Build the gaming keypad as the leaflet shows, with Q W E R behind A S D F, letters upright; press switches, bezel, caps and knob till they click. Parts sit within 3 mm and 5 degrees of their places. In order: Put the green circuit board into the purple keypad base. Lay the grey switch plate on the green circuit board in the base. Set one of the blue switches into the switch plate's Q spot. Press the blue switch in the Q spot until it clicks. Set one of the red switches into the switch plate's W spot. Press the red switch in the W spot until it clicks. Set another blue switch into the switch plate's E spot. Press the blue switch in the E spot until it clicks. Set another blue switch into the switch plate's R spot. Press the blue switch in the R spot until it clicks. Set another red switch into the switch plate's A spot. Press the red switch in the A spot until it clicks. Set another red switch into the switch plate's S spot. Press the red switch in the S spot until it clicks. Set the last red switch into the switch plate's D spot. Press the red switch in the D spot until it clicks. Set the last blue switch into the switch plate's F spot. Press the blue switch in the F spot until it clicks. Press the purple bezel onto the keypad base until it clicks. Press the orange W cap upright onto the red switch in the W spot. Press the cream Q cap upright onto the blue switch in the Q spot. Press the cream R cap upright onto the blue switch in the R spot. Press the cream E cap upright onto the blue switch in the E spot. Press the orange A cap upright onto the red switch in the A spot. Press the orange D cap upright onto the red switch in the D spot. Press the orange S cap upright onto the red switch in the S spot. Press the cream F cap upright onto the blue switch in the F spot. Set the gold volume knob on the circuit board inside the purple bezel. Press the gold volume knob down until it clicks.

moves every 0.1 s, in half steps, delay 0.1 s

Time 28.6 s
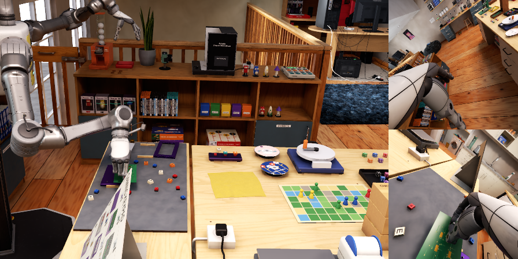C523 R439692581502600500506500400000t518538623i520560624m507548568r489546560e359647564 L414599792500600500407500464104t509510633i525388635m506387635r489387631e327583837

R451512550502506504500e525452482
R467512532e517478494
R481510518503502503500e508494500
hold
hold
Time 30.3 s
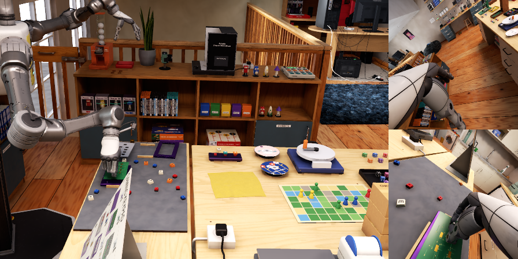C523 R428697593502600501499501400000t518538623i520560624m507548568r489546560e362638559 L414599792500600500407500464104t509510633i525388635m506387635r489387631e327583837

R496504499500504497500
hold
hold
R497498500
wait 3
R497498500
R494498500499502499500
hold
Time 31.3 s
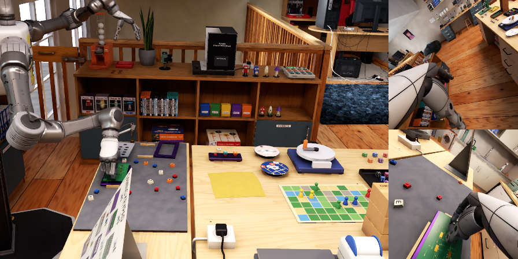C523 R428698592504600500497501400000t518538623i520560624m507548568r489546560e361639560 L413599792500600500407500464104t509510633i525388635m506387635r489387631e327583837

hold
hold
R499496501501500501500
R499498501501498501500
R499502499
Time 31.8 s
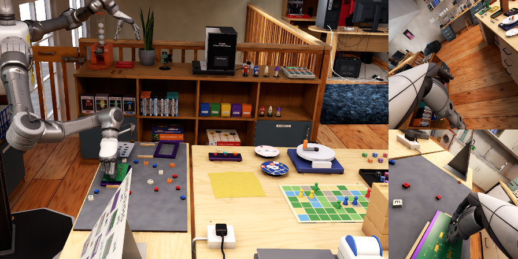C523 R428698592504600500496500400000t518538623i520560624m507548568r489546560e361640560 L413599792500600500407500464104t509510633i525388635m506387635r489387631e327583837

R497506500
R497508500
R499508501
R497504500
R497502500
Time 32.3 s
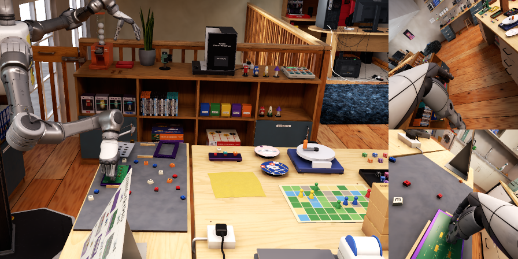C523 R428700592504600500497500400000t518538623i520560624m507548568r489546560e361640560 L413599792500600500407500464104t509510633i525388635m506387635r489387631e327583837

Re506496500
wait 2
Rt502510496i501492496r500501500
Rt500503499i500497499r500501500
Rt500499500i500501500r500499500
Rr500499500
Rt500499500i500502500
Rt500498500
Rt499496500i499504500m500500501r500500501
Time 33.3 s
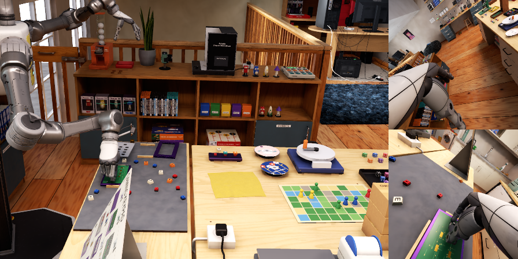C523 R427701592504600500497500400001t517537623i520561624m507548568r489546560e361640560 L413599792500600500407500464104t509510633i525388635m506387635r489387631e327583837

Ri499505500m500499506r500499506
Rt500498500m500498508r500499507
Rm500499508r500500507
Ri500501500m500500506r500499506
R499494501m500501504
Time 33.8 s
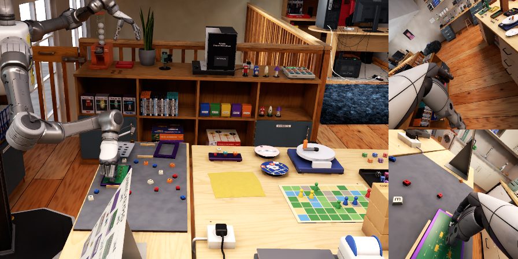C523 R427701592504600500497500400006t517534623i518567624m507546576r489545568e361640560 L413599792500600500407500464104t509510633i525388635m506387635r489387631e327583837

R499490501
R499482501
R497474500m500500501
R497480500
hold
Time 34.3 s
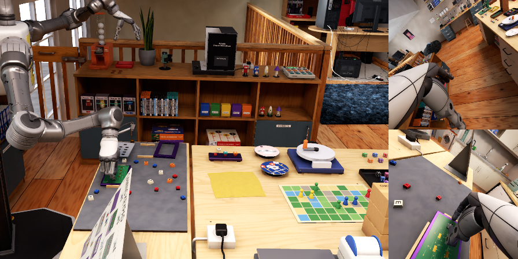C523 R428697592504600500497500400007t517534623i519567624m507547580r489543571e361639559 L414599792500600500407500464104t509510633i525388635m506387635r489387631e327583837

hold
R499486501500498500500
R497476506500490500500e508478491
R498474517500468500500e506462484
R498478528500448500500e502452477
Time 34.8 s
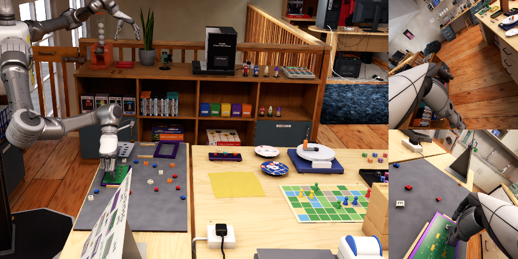C523 R428694593504600501503500400007t517534623i519567624m507547580r489544571e362636558 L414599792500600500407500464104t509510633i525388635m506387635r489387631e327583837

R496484537500434500500
R495488541499424499500
R495490541499420499500
R495492541500422500500e492436476
R496494543500422500500
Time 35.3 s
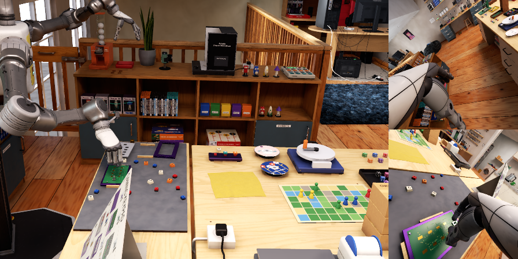C523 R427691603503600501562499422007t517534623i519567624m507547580r489544571e360623552 L413599792500600500407500464104t509510633i525388635m506387635r489387631e327583837

R496492543501422499500
R496494543501420499500
R496494543501420499500
R496496543501420499500e500440492
R496496543503422497500e504444496
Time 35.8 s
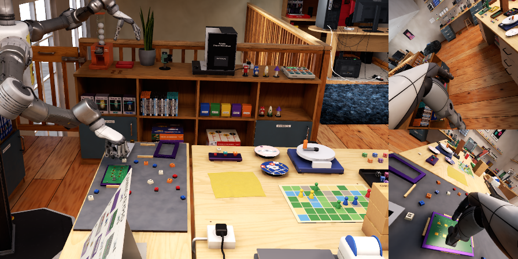C523 R427690613502600501597498476007t517534623i519567624m507547580r489544571e358607547 L413599792500600500407500464104t509510633i525388635m506387635r489387631e327583837

R496496543503422497500e508452500
R495496541501422499500e516460504
R497496541501422499500e523466508
R497498541504422498500e530470511
R497498541504422498500
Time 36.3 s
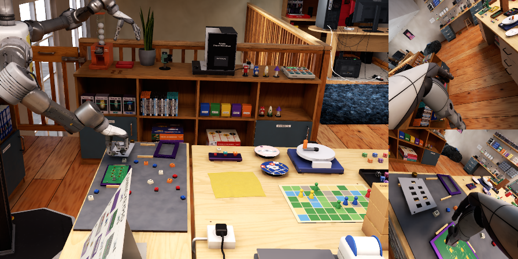C523 R426689626502600502585497552007t517534623i519567624m507547580r489544571e362595548 L413599792500600500407500464104t509510633i525388635m506387635r489387631e327583837

R499498540503426500500
R500496533503440500500e554470527
R500496524503454500500e543474524
R495498520501462499500e545474528
R497496519501464499500e548468531
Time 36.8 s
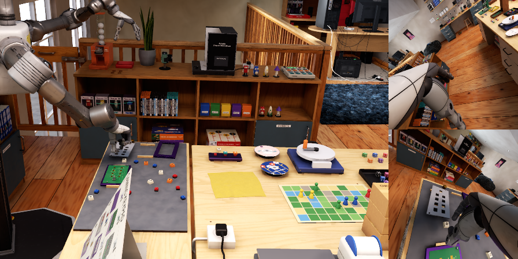C523 R426690634500600505545495589007t517534623i519567624m507547580r489543571e373587553 L414599792500600500407500464104t509510633i525388635m506387635r489387631e327583837

R499496518500464500500e548470531
R495500520499464501500
R494498524499466501500
R495498523500466500500
R495498523500462500500
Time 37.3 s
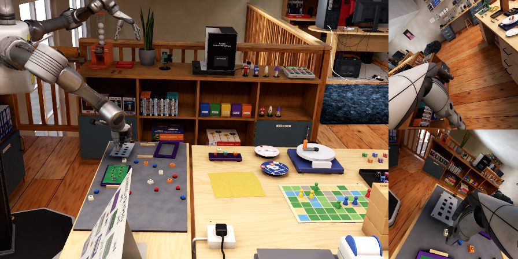C523 R426690639500600506515494599007t517534623i519567624m507547580r489543571e384582560 L414599792500600500407500464104t509510633i525388635m506387635r489387631e327583837

R496500528500446500500
R496500540500430500500
R498502544501424501500
R499502545501422501500
R498504544499420501500
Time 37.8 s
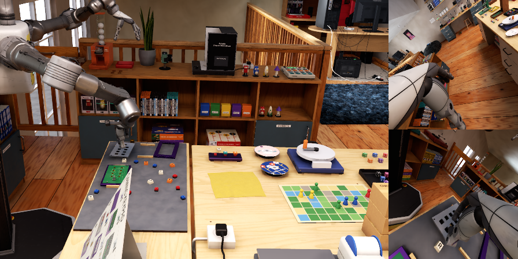C523 R426690648497600506459493591007t517534623i519567624m507547580r489543571e393591567 L414599792500600500407500464104t509510633i525388635m506387635r489387631e327583837

R498504544499420501500
R498506544500422500500e566548585
R498508544500422500500e563540591
R497512541499424501500e556538592
R499514540499430501500e548534590
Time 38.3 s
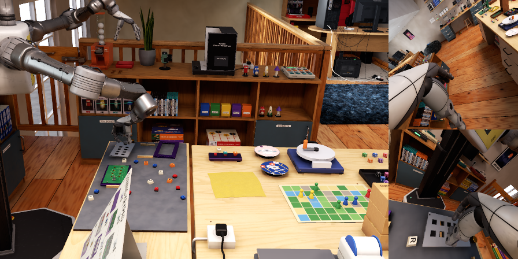C523 R425692660493600505409492541007t517534623i519567624m507547580r489543571e409603585 L413599792500600500407500464104t509510633i525388635m506387635r489387631e327583837

R497516530497448500500
R498516517497468500500
R499510507499486499500
R499504501499496499500
hold
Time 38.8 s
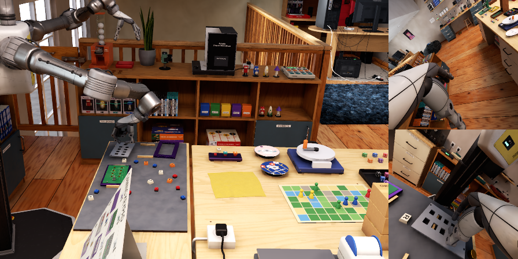C523 R425696665491600501401491509007t517534623i519567624m507547580r489543571e416609600 L413599792500600500407500464104t509510633i525388635m506387635r489387631e327583837

hold
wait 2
R494514495
R491530489
R493530490
R497520497
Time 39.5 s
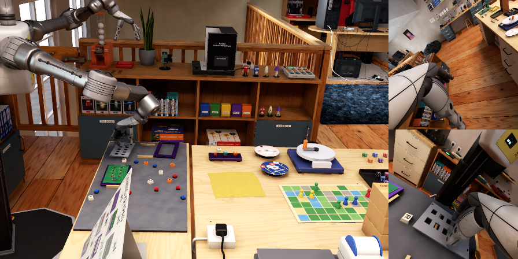C523 R424699664491600501401491509007t517534623i519567624m507547580r489543571e416611600 L413599792500600500407500464104t509510633i525388635m506387635r489387631e327583837

R497514500
R497510500
R497508500
Rt500500501
hold
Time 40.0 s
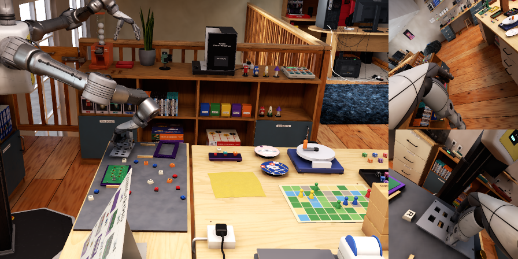C523 R424702664492600501401492509006t517535621i519567624m507547580r489543571e415613600 L413599792500600500407500464104t509510633i525388635m506387635r489387631e327583837

hold
Rt500501501i500496500
Rt500502501i500495500
Rt500502501i500495500
R496506499t500502501i500494500
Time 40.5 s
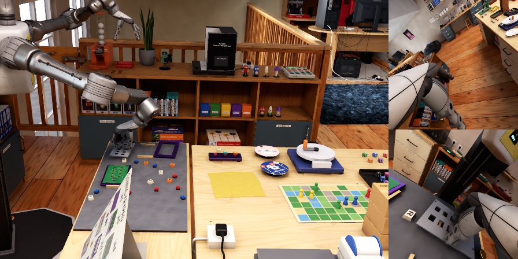C523 R425702664492600501401492509003t517536621i519564624m507547580r489543571e415613600 L413599792500600500407500464104t509510633i525388635m506387635r489387631e327583837

Rt500502501i500499499
Ri500500499
Rt500501500i501497498
Rt500503499i501493497m500500498r500500498
Rt500504499i501491497m500500496r500500497
Rr500500497
Rt500503500i501494498m500500497r500500497
Rt500503500m500500497r500500497
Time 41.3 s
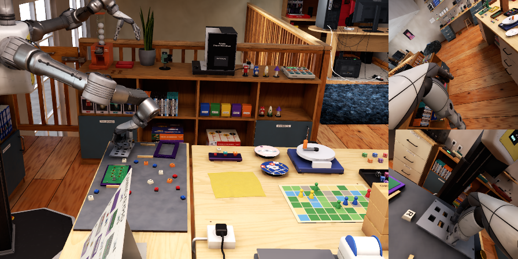C523 R424702664492600501401492509002t518537621i519562624m507547577r489544569e415613600 L413599792500600500407500464104t509510633i525388635m506387635r489387631e327583837

Rt500503500m500500497
R499498499t500503500m500500497r500501498
R498486496
R500474489500512500500
R501468479500530500500t500503500i501496499
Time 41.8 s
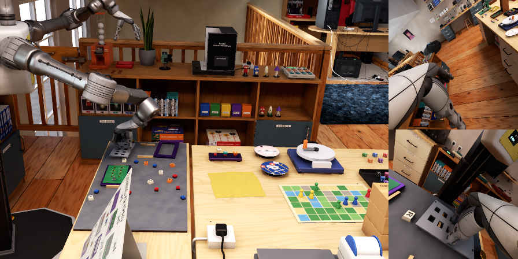C523 R424701664491600501401491509000t518538621i519558623m507547572r489544565e415613600 L414599792500600500407500464104t509510633i525388635m506387635r489387631e327583837

R497472468500544500500t500503500i501497499m500501499r500501499e478472447
R498480463500552500500t500500502i500500502m499500508r500499507e472470442
R500486462501554501500t500502501i499500502
R499490475501536501500t500503501
R500496489t501505500
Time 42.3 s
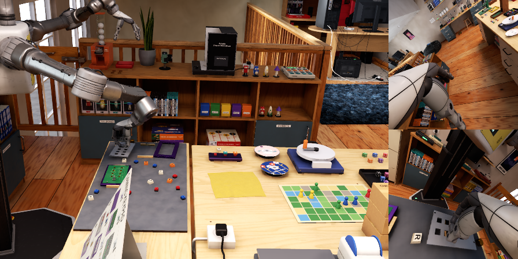C523 R425696657492600503409492541000t518540622i520556623m507547576r489544568e409605585 L413598792500600500407500464104t509510633i525388635m506387635r489387631e327583837

Rt500502500
Rt500503499i501495498r500500499
Ri501495498m500500497r500500497
hold
Rt500501499i500499499
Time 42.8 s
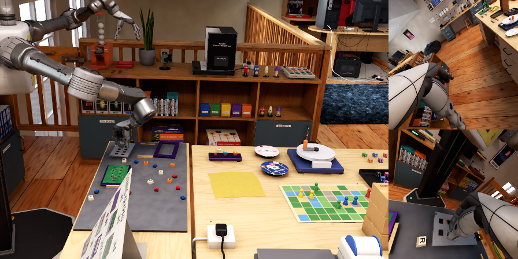C523 R425695655492600504414491551000t518543623i520556624m506547579r489544570e407604583 L414599792500600500407500464104t509510633i525388635m506387635r489387631e327583837

Rt499493500i499508500m500500501r500500501
Rt498486500i498517500m500500502r500500502
Rt498485500i498518500m500500502r500500503
Rm500500502
hold
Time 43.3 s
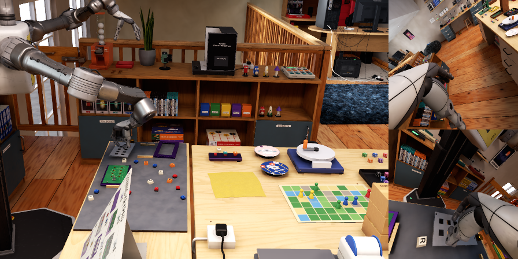C523 R425695655492600504414491551006t517534622i519566624m507547579r489544570e407604583 L413599792500600500407500464104t509510633i525388635m506387635r489387631e327583837

hold
hold
R497484500
R497464500
R497448500
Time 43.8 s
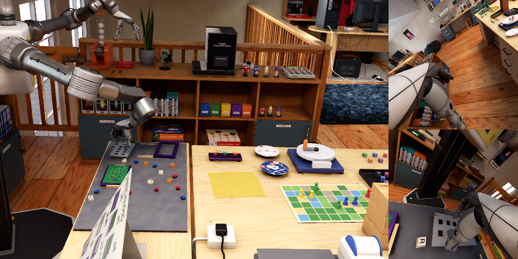C523 R425693655492600504414491551018t516527622i518575624m507547580r489544572e407604583 L414599792500600500407500464104t509510633i525388635m506387635r489387631e327583837

R497446500
R497460500
R499482501
hold
hold
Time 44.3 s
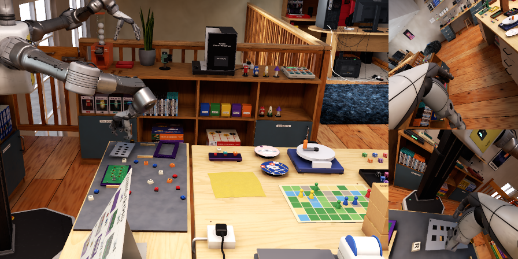C523 R425684655493600504414491551018t516527622i518575624m507547580r489544572e406598580 L413599792500600500407500464104t509510633i525388635m506387635r489387631e327583837

hold
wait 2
R497498497
hold
hold
R497498503t500501500i500499500
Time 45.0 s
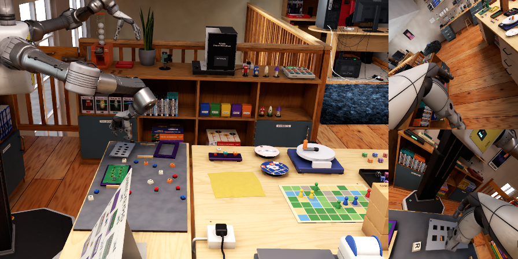C523 R425684654492600504414491551018t516527622i518575624m507547580r489544572e406598580 L413599792500600500407500464104t509510633i525388635m506387635r489387631e327583837

R496500507500494500500t501504500i500496500
R498502514500484500500t501505500i500495500
R498512528500468500500t501505500i501495500
R499522540500456500500t500502500i500498500e541532568
R498534544500452500500t500503499i500496499m500500499r500500499e541536576
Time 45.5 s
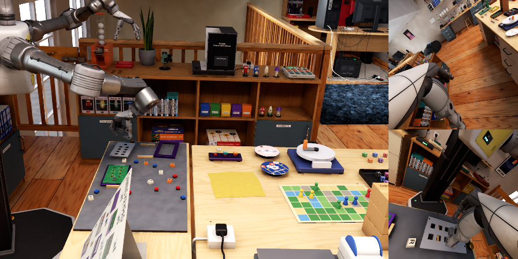C523 R424686659491600503407491536010t517532622i518570624m507547580r489544572e409601585 L413598792500600500407500464104t509510633i525388635m506387635r489387631e327583837

R497544538499458499500t500501500i500498500m500501500r500500499e536540576
R497540524499472499500t500502499i500498499m500501500
R496530510t500504499i501496498m500500499r500500499
R496516502501496499500t500500501i500499500m500500501r500500501
Rt500502500i500497500m500499500r499500500
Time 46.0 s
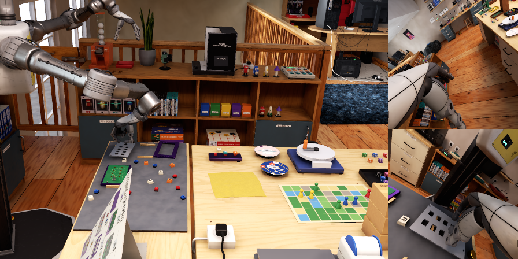C523 R424696666491600501401491511006t517535621i519566622m507547579r489544570e416609599 L413599792500600500407500464104t509510633i525388635m506387635r489387631e327583837

Rt500504499i500495499m500500497r500500497
Rt500499500i500501500m500500501r500500501
Rt500499501r500500501
Rm500500502r500500502
R498508496m500500501
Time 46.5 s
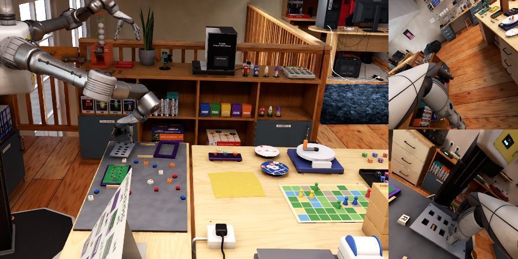C523 R424696666491600501401491510006t517535622i519567623m507547580r489544571e416610599 L413599792500600500407500464104t509510633i525388635m506387635r489387631e327583837

R498522490
R497528489499500499500
R497522492
R497516497
R497512500
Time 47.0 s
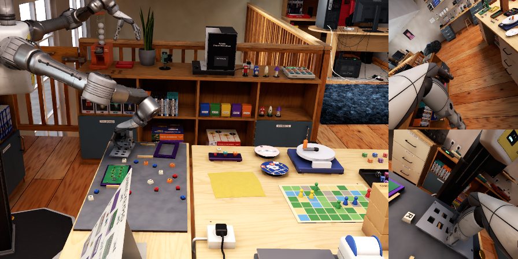C523 R424701664491600501401491510006t517535623i519567623m507547580r489544571e415613599 L413599792500600500407500464104t509510633i525388635m506387635r489387631e327583837

R497508500
R497506500t500499500
hold
Rt500498501
hold
Ri500497500
Ri500496501
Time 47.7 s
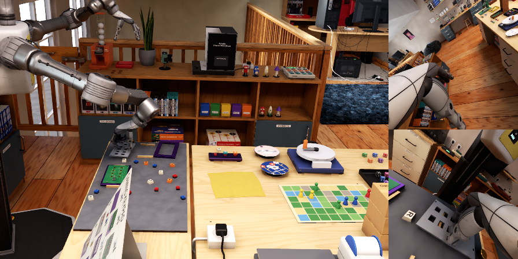C523 R424702664492600501401492510005t517536621i519567623m507547580r489544571e415613599 L413599792500600500407500464104t509510633i525388635m506387635r489387631e327583837

hold
Ri501495500
Ri501494500
Ri501494500
Rt500499500i500499499
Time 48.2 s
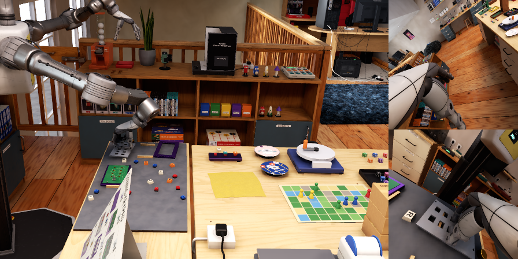C523 R424702664492600501401492510003t517536621i519562624m507547580r489544571e415613599 L413599792500600500407500464104t509510633i525388635m506387635r489387631e327583837

Rt500503500i500497498m500500499r500500499
Rt500504499i500496497m500500497r500500497
Rm500500496
Rt500504500r500500497
Rt500505499i501494497m500500497r500500497
Rt500506499m500500497r500500497
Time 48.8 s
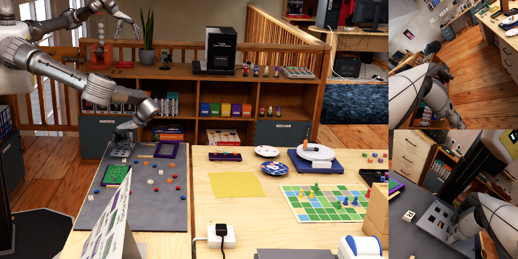C523 R424702664492600501401492510002t517535621i519561624m507547577r489544568e415613599 L413599792500600500407500464104t509510633i525388635m506387635r489387631e327583837

Rt500507499i501493497m500500497r500500497
Rt500507498m500500497r500501497
hold
R499500499t500507498m500500497r500501497
R499496499
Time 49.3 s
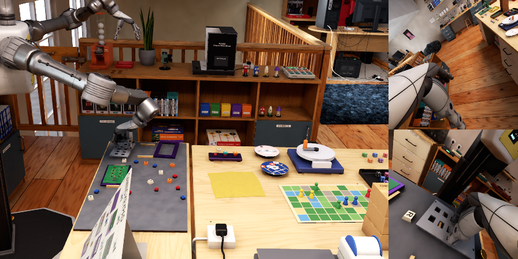C523 R424702664492600501401492510002t517536621i519561624m507547573r489544563e415613600 L413599792500600500407500464104t509510633i525388635m506387635r489387631e327583837

R497492500t500507498m500500497r500501498
R497488500
R497486500
R497488500t500508498i501492496m500501499r500501499
hold
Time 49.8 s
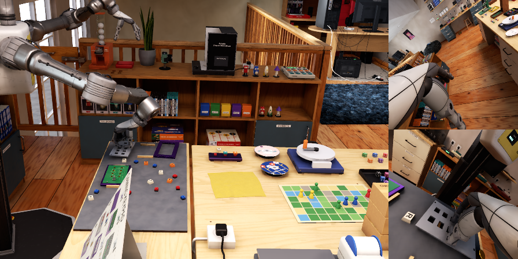C523 R424701664492600500401492510002t517536622i519561624m507547569r489546561e415613599 L414599792500600500407500464104t509510633i525388635m506387635r489387631e327583837

Rt500505498i501494497m500502499
Rt500503499i501496498m500501500r500500501
Rt500503499m500500502r500499502
R499492499500502500500t500503499m500499503r500499503
R499478499t500503499m500499503
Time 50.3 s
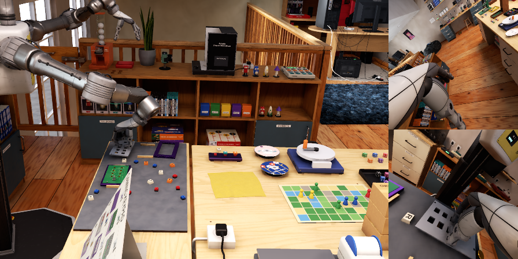C523 R424700664492600500401491510003t517536622i519561624m507548569r489546561e415612599 L413599792500600500407500464104t509510633i525388635m506387635r489387631e327583837

R500470492500512500500
R499472480500530500500t500504499r500500501e487474464
R499478469500544500500t500505498e478472450
R500482462500550500500t500506498i501495498m500501499r500500499
R500486462500554500500t500506498i501494497m500501498r500501498
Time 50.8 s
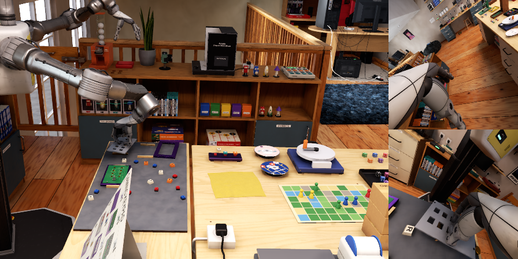C523 R425694660492600502405492529002t517536622i519561624m507547571r489545564e412607591 L413599792500600500407500464104t509510633i525388635m506387635r489387631e327583837

R500490462499554499500t500507498i501493497m500501497
R501490463500554500500t500508497i501492496r500501498
R500492462500554500500t500508497
R500494462500554500500t500508497e461468453
R498494463500554500500t500508497m500500499
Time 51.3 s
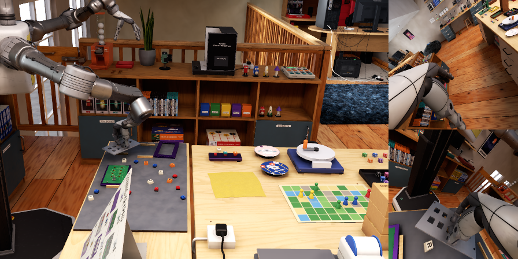C523 R425692650494600504430493571003t517536622i519561624m507549568r489547561e401600575 L413599792500600500407500464104t509510633i525388635m506387635r489387631e327583837

R498494463499554499500t500508497
R498496463500554500500t500508497
R498496463500556500500t500508497
R498496463500554500500t500508497
R498496463500554500500t500508497
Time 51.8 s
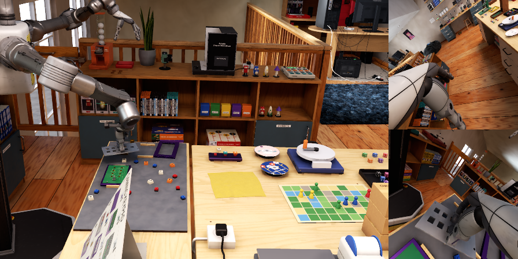C523 R426691641496600506474494596003t517536622i519561624m507549567r489547561e390590564 L413599792500600500407500464104t509510633i525388635m506387635r489387631e327583837

R500496465499554499500t500508497
R500498462497554500500t500508497
R501500463497554500500t500508497
R501500466499548499500t500508497
R498496479501534499500t500508497
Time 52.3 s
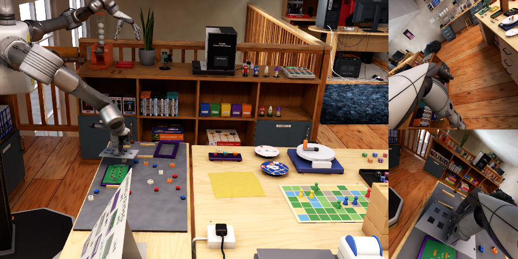C523 R427691631498600505518495598003t517536622i519561624m507549567r489547561e380581558 L413599792500600500407500464104t509510633i525388635m506387635r489387631e327583837

R498496485501526499500t500508497
R497498489501522499500t500508497
R495500487500522500500t500508497
R496500483500526500500t500508497
R498500482501528499500t500508497
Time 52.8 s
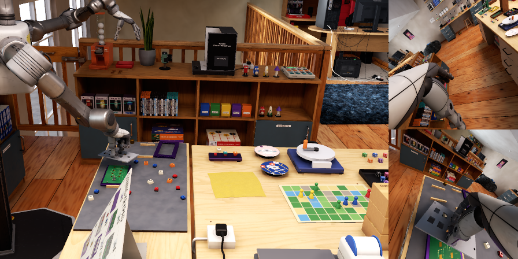C523 R427691626499600505548496588003t517536622i519561624m507549567r489547561e372583553 L414599792500600500407500464104t509510633i525388635m506387635r489387631e327583837

R498500479501530499500t500508497e461534480
R499500477500534500500t500508497
R499502475500542500500t500508497
R499502466500550500500t500508497
R498502463500554500500t500508497
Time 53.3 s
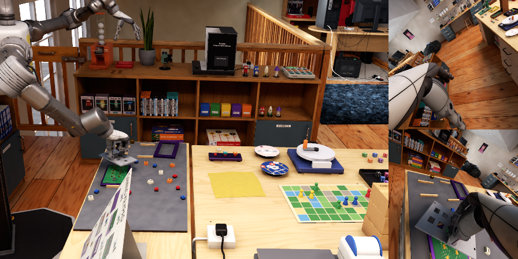C523 R427691620500600506572496569003t517536622i519561624m507549567r489547561e360591547 L414599792500600500407500464104t509510633i525388635m506387635r489387631e327583837

R498502463500556500500t500508497
R500504465497556500500t500508497
R500504465497554500500t500508497
R500506467500552500500t500508497
R497510473500546500500t500508497
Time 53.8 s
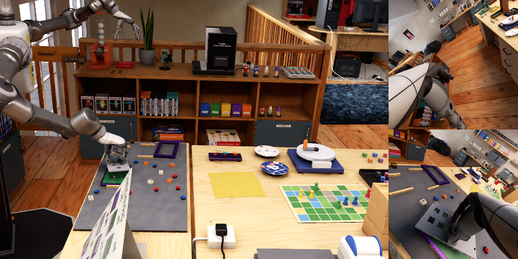C523 R428692610502600505596497526003t517536622i519561624m507549567r489547561e346604543 L413599792500600500407500464104t509510633i525388635m506387635r489387631e327583837

R498510482499532501500t500508497
R497510492499520501500t500508497
R497506497t500508497
Rt500508497
Rt500508497
